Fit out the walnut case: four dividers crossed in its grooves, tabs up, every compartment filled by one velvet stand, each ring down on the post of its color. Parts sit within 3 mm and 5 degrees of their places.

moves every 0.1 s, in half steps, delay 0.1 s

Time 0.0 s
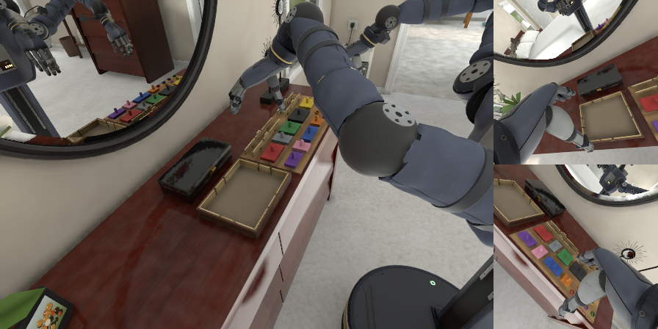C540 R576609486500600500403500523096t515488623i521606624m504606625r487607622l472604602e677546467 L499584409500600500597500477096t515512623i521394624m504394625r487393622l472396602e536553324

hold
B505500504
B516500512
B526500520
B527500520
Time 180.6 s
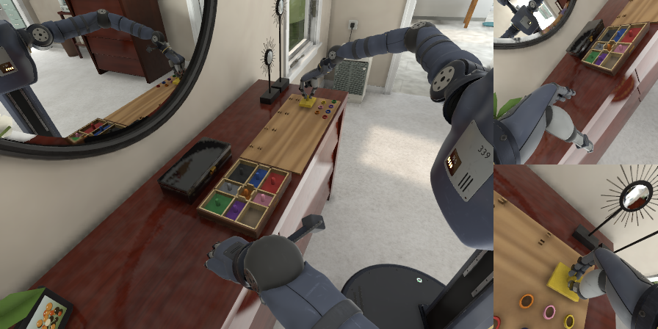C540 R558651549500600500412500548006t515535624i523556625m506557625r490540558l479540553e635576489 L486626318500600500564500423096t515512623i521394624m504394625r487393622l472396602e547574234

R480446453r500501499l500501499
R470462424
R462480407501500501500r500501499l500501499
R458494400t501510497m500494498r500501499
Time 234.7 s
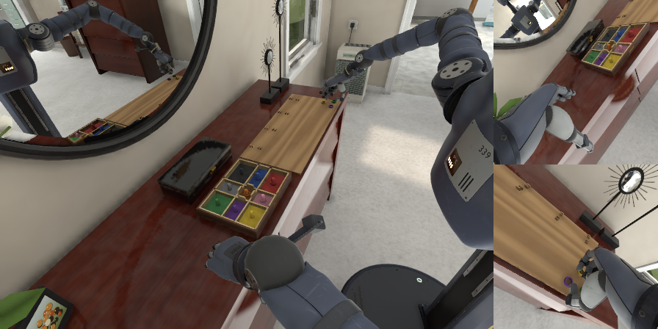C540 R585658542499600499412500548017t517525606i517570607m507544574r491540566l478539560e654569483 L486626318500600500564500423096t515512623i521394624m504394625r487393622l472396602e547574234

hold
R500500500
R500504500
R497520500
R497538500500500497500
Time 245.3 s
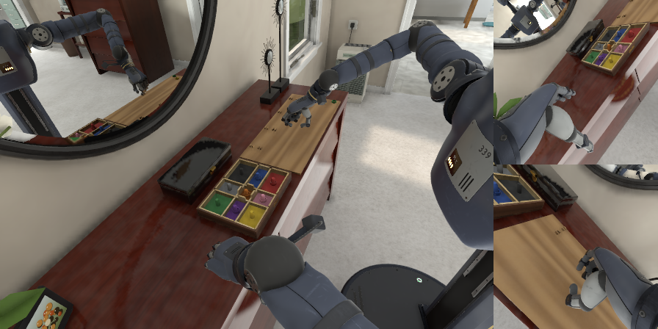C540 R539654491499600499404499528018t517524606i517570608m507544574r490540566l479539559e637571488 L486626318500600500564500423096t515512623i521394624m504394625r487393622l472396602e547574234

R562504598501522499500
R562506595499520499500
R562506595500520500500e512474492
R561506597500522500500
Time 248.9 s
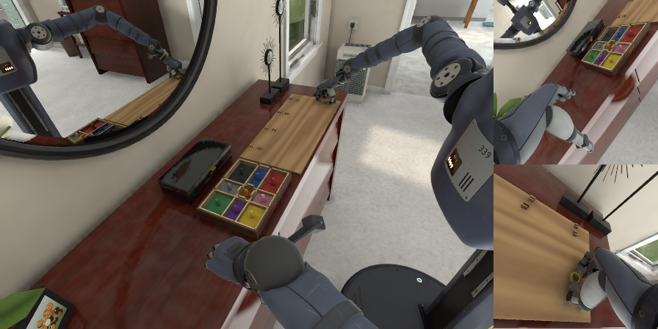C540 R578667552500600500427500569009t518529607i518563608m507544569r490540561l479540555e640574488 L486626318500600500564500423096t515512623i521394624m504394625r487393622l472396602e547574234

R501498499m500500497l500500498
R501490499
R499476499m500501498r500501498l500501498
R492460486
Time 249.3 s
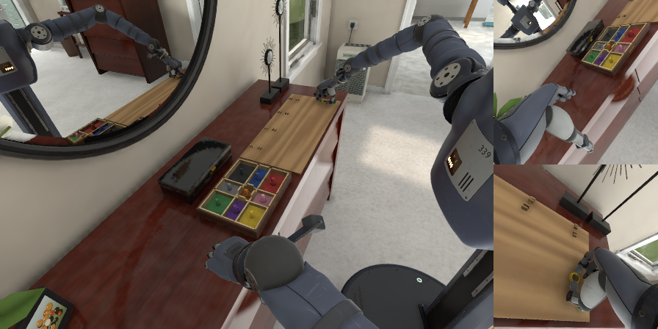C540 R578665552500600500427500569009t518529607i518563608m507544566r490540559l479540553e641572487 L486626318500600500564500423096t515512623i521394624m504394625r487393622l472396602e547574234

R483450467500498500500
R469456441500494500500m500500499r500502499
R459468424500492500500
R453482412500492500500
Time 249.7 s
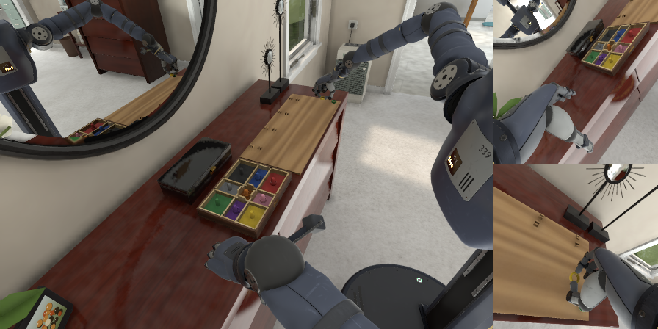C540 R572656541500600501425500566010t518529607i518563608m507545564r490542557l478541552e642562485 L486625318500600500564500423096t515512623i521394624m504394625r487393622l472396602e547574234

R451490406497492500500
R449498402497492500500
R448500404499492501500
R448500404499492501500
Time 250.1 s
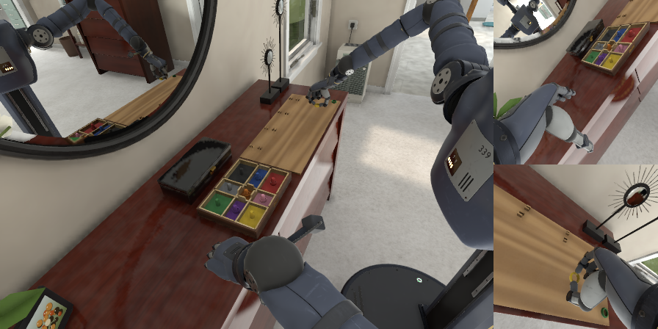C540 R561654520500600500421500561010t518529607i518563608m507545564r490542557l478541552e640557484 L486626318500600500564500423096t515512623i521394624m504394625r487393622l472396602e547574234

R448500404500492500500
R448500404500492500500
R449500405500490500500
R449502405500490500500
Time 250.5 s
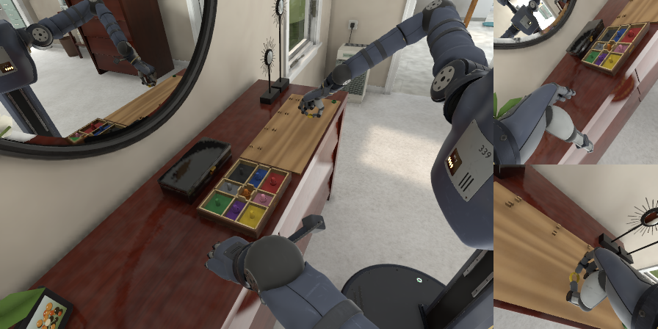C540 R550654500500600500417500556010t518529607i518563608m507545564r490542557l478541552e640565486 L486626318500600500564500423096t515512623i521394624m504394625r487393622l472396602e547574234

R449502405499490501500
R449500405499488501500
R449500405500486500500
R448502404500482500500
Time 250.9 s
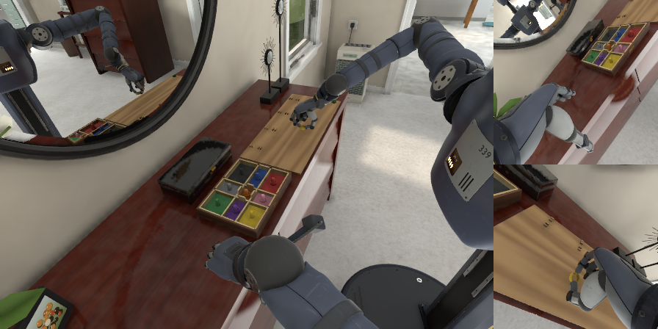C540 R539654479500600500413500549010t518529607i518563608m507545564r490542557l478541552e634579489 L486625318500600500564500423096t515512623i521394624m504394625r487393622l472396602e547574234

R448502404500480500500
R449500405500478500500
R451500404500476500500
R449500402500474500500
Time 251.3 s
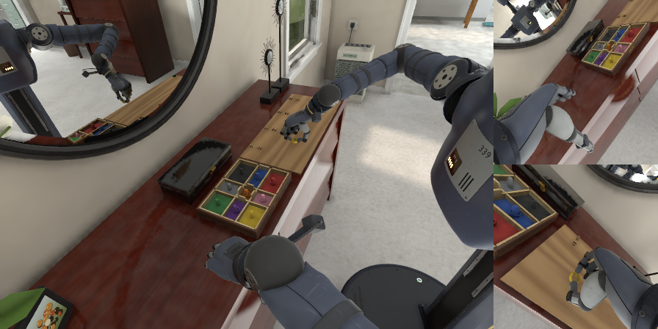C540 R528655458500600500406500534010t518529607i518563608m507545564r490542557l478541552e623599488 L486625318500600500564500423096t515512623i521394624m504394625r487393622l472396602e547574234

R448500404500472500500
R449502405500468500500
R449500405500466500500e425550469
R449500405499466501500e423542465
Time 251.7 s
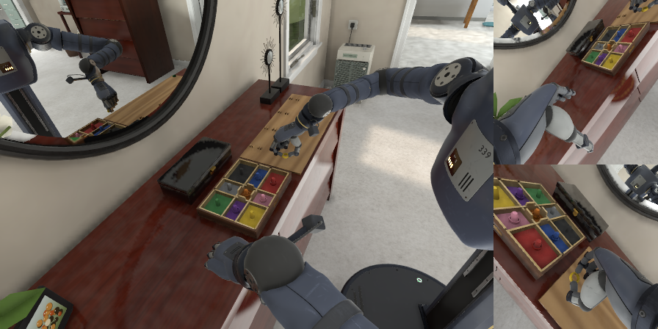C540 R517655437500600501401500511010t518529607i518563608m507545564r490542557l478541552e607614482 L486626318500600500564500423096t515512623i521394624m504394625r487393622l472396602e547574234

R448500404499466501500e422538461
R451502404500466500500e424532456
R449500405500466500500
R449500405499466501500
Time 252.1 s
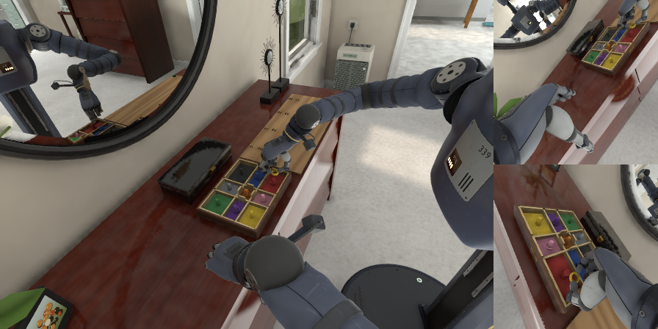C540 R506655416501600500401501485010t518529607i518563608m507545564r490542557l478541552e590621472 L486625318500600500564500423096t515512623i521394624m504394625r487393622l472396602e547574234

R449500405499466501500
R449500405499466501500
R451498406499466501500
R457500417499470501500
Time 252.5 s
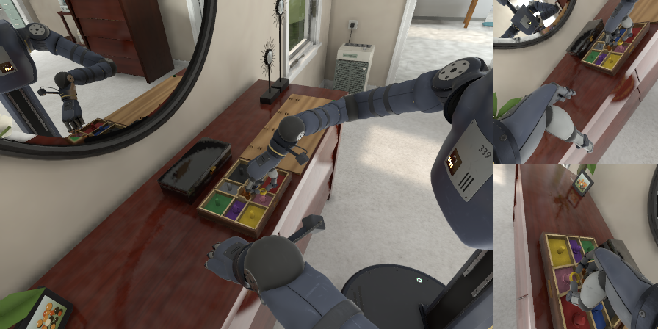C540 R495655396500600500408500460010t518529607i518563608m507545564r490542557l478541552e574623460 L486626318500600500564500423096t515512623i521394624m504394625r487393622l472396602e547574234

R464500432501476501500
R475500452501484501500t499503497
R484498468499490501500
R492500486499494501500
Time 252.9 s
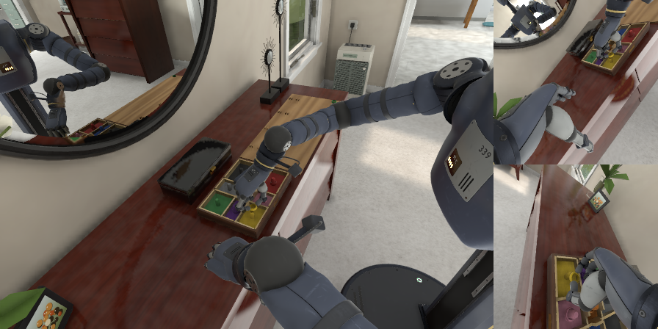C540 R489655384500600500414500448009t518529607i518563609m507545564r490542557l478541552e566623451 L486626318500600500564500423096t515512623i521394624m504394625r487393622l472396602e547574234

hold
hold
hold
hold
R501506499
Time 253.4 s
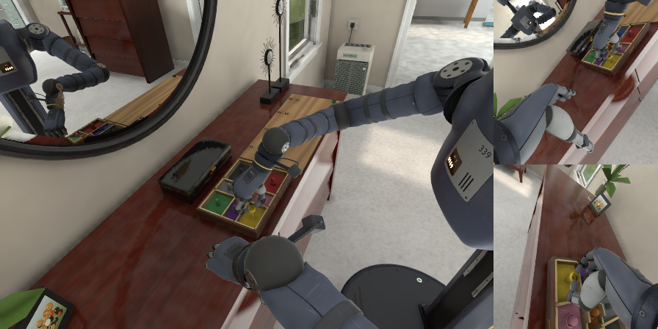C540 R488655384499600500415500447009t518530607i518563609m507545564r490542557l478541552e565623451 L486626318500600500564500423096t515512623i521394624m504394625r487393622l472396602e547574234

R501512499
R501514499
R500512500
R500512500
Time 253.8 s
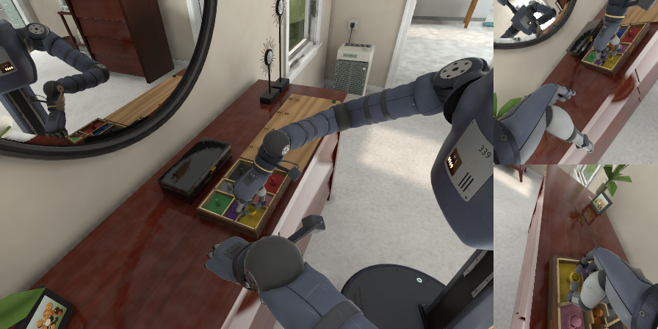C540 R489658383500600500415500447009t518530607i518563609m507545564r490542557l478541552e566624451 L486626318500600500564500423096t515512623i521394624m504394625r487393622l472396602e547574234

R500512500
R500512500
R500512500
hold
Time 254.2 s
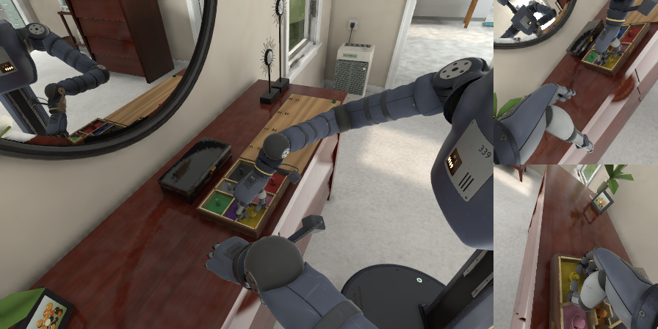C540 R488660383499600500415500447009t518530607i518563609m507545564r490542557l478541552e567625450 L486626318500600500564500423096t515512623i521394624m504394625r487393622l472396602e547574234

hold
hold
R500500500501500499500t500501499i501497499
R500498500t500500501i500499500
R500496500t500498500i500502500
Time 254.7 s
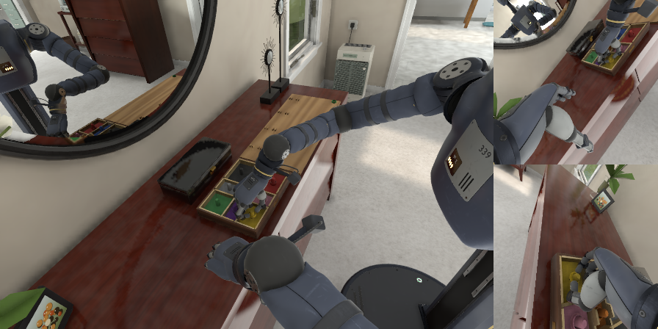C540 R488661383500600501415500447009t518530607i518563609m507545564r490542557l478541552e566625450 L486626318500600500564500423096t515512623i521394624m504394625r487393622l472396602e547574234

R500494500t500497500i500503500
R500480500t499494500i499507500m500499502r500500502l500500502
R503466503500502500500t499496500i499505499m500499505
R512452519500504500500m500500506r500498506l500499505
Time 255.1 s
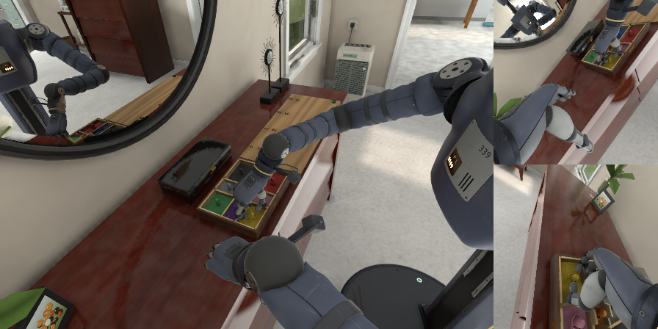C540 R488658383500600501415500447016t517525607i517568609m507544566r490542558l478541553e566624451 L486626318500600500564500423096t515512623i521394624m504394625r487393622l472396602e547574234

R524450538499508499500m500500506l500499503e514478539
R539466565499514499500m499500505r500499504l500500503e538482558
R551486587500520500500r500500502l500500502
R559498595500522500500r500500502
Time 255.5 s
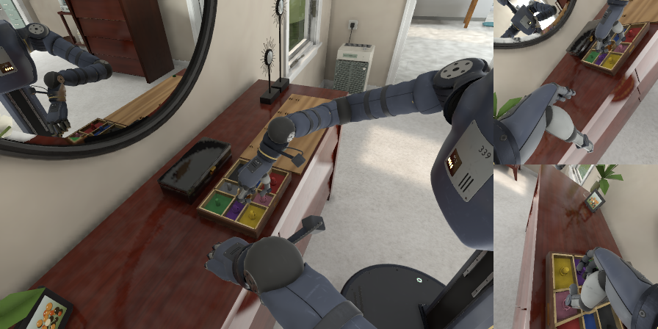C540 R495649394500600500411500455018t517524607i517569608m506544573r490540564l478540557e574620462 L486626318500600500564500423096t515512623i521394624m504394625r487393622l472396602e547574234

R559504595500520500500m500500501r500500502
R558506594500520500500l501499501
R558506594499520499500l501499501
R558506594499520499500
